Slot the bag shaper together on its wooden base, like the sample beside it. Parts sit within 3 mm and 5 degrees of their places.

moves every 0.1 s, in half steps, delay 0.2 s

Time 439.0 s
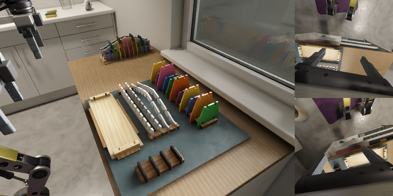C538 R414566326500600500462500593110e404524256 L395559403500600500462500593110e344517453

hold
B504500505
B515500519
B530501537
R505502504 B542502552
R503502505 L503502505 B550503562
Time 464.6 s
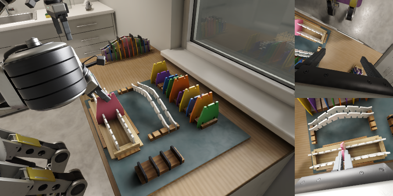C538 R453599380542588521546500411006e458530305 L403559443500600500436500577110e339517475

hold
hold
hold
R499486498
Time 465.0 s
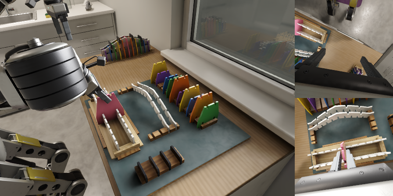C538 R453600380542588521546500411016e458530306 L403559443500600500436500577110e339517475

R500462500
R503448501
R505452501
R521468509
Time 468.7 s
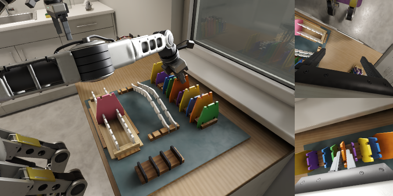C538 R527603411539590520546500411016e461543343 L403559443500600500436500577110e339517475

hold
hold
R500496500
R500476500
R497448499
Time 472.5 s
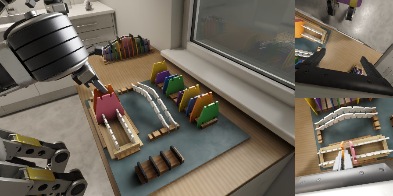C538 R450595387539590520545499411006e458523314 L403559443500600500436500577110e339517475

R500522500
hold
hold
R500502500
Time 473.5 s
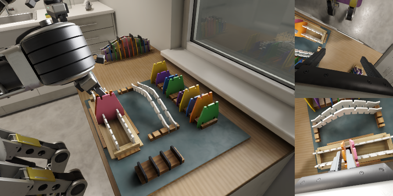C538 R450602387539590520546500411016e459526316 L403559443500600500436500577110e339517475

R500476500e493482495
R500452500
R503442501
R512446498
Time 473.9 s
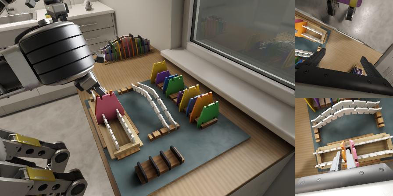C538 R450600387539590520545500411016e459525316 L403559443500600500436500577110e339517475

R536466495
R562488495
R586502493498500501500
R601502491e497520467
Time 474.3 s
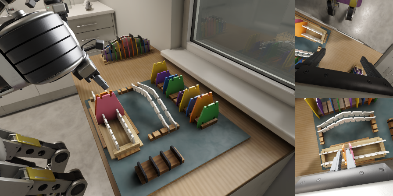C538 R453589386539590520546500411016e457522310 L402559443500600500436500577110e339517475

R607500490e497516474
R610500490500500500500e500514484
R609502489
R607500490
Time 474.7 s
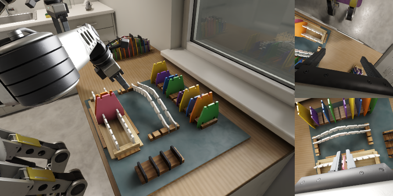C538 R474589385538590519546500411016e456526303 L403559443500600500436500577110e339517475

R607500490500500500500
R608498491
R608500491500500500500
R608500491
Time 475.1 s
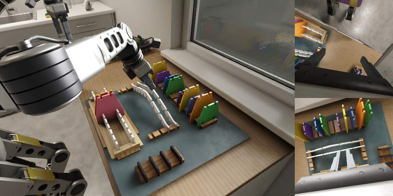C538 R497589382538591519546500411016e457529303 L403559443500600500436500577110e339517475

R608500491
R606500492500500500500
R602500493
R593500493
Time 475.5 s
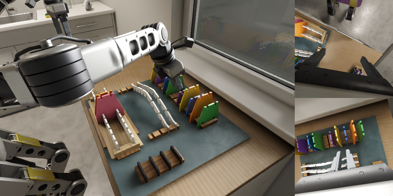C538 R520589380537591519546500411016e460532311 L403559443500600500436500577110e339517475

R571504496
R547510498
R523518500
R507526500
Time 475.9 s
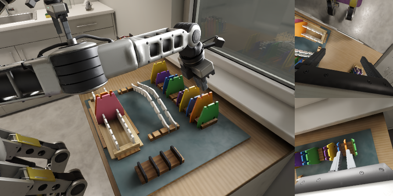C538 R540590379536591519545500411016e463537324 L403559443500600500436500577110e339517475

R500520500498500501500
hold
R499500503
hold
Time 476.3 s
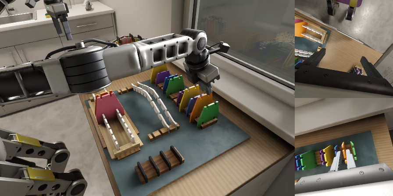C538 R543594378536591519545500411016e463540328 L403559443500600500436500577110e339517475

R500502500
R500508500
R498516501502500499500
R498528501
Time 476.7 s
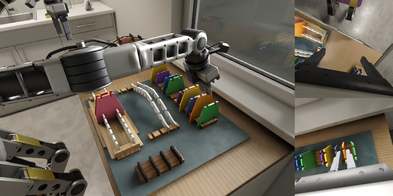C538 R543594379536591518546500411016e463540329 L403559443500600500436500577110e339517475

R500538500
R500534500
R500524500
R500510500
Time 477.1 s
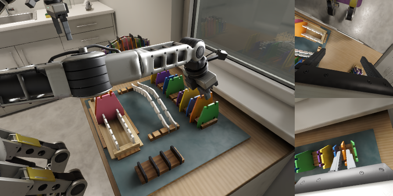C538 R543601379537591519546500411016e463542328 L403559443500600500436500577110e339517475

hold
R498500501500500500484
R500500500
hold
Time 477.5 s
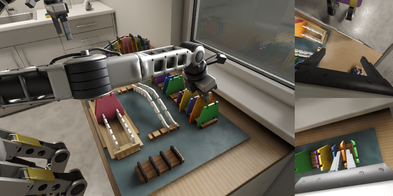C538 R543603379537591519546500411014e463544328 L403559443500600500436500577110e339517475

hold
R500498500
R500478500
R498450501
R487420501e494454485
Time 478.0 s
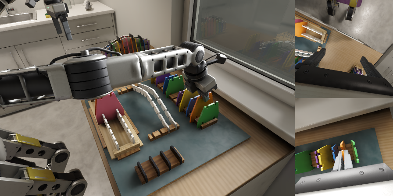C538 R543603379537591519545500411006e463544328 L403559443500600500436500577110e339517475

R471402498
R444406495
R421426495
R406456494
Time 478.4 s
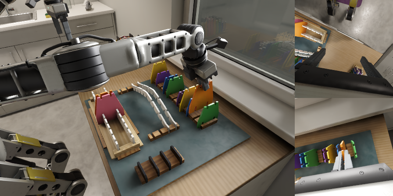C538 R540588379537591519546500411006e462535324 L403559443500600500436500577110e339517475

R402482494
R400502495
R400510495
R399514493e482498453
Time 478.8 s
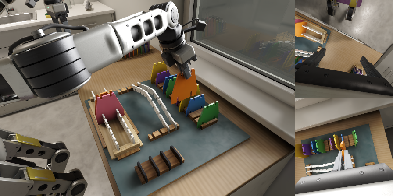C538 R521577377537591519545500411006e458528309 L403559443500600500436500577110e339517475

R398516494
R399516496
R400516495
R400516495
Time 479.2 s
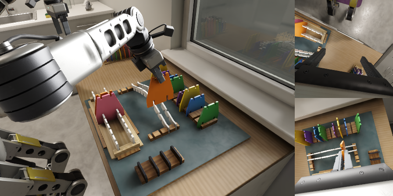C538 R500579376537591519546500411006e455528298 L403559443500600500436500577110e339517475

R399516496
R399514496
R402514494e495488499
R414514494e498486504
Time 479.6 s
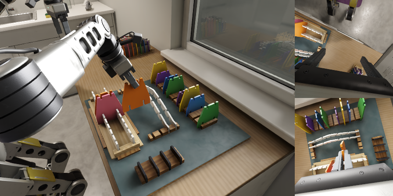C538 R478582375537591519545500411006e453530292 L403559443500600500436500577110e339517475

R429510497
R453508499
R478504499
R493510500
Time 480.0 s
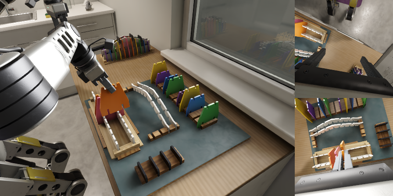C538 R459585373537591519545500411006e452528292 L403559443500600500436500577110e339517475

R498516501
R500512500
hold
R500500500
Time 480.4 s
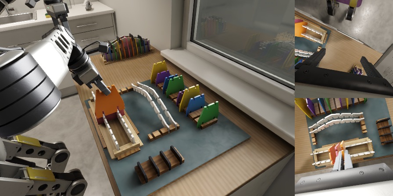C538 R456587373537591519545500411006e453528293 L403559443500600500436500577110e339517475

hold
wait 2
R500504500498498501500
R500510500
R500516500
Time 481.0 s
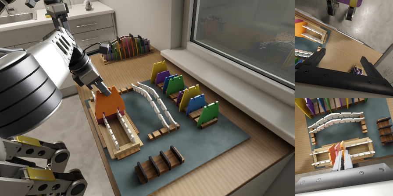C538 R456588373537591519546500411006e453528293 L403559443500600500436500577110e339517475

R500518500
R500526500
R499536498e507522505
R497540499e509524504
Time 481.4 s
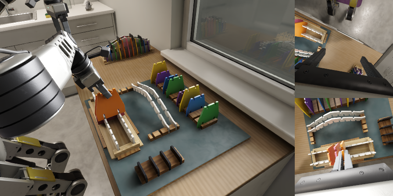C538 R456591373536591519546500411006e453529294 L403559443500600500436500577110e339517475

R500538500
R500530500
R500522500
R500512500
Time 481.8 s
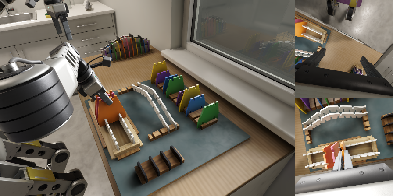C538 R456599373536591519546500411006e455533295 L403559443500600500436500577110e339517475

hold
hold
R500504500498500501510
hold
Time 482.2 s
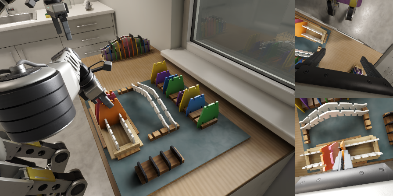C538 R456601373537591519546500411006e456534296 L402559443500600500436500577110e339517475

hold
hold
R500494500
R500474500
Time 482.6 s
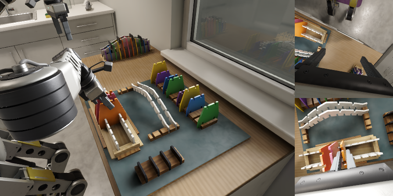C538 R456602373536591518546499411016e456534296 L403559443500600500436500577110e339517475

R500452500
R503450501
R511460503
R534476508
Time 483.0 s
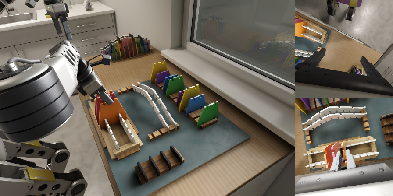C538 R456595373536591518546499411016e455533295 L403559443500600500436500577110e339517475

R560492516
R584500521e505498513
R597502525501500502500e507494521
R603500526
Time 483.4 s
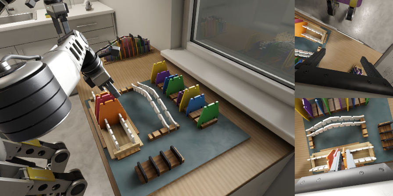C538 R466591376536592518546499411016e454532295 L403559443500600500436500577110e339517475

R604500528498500501500
R604500528
R602500529500500500500
R604500528e515498554
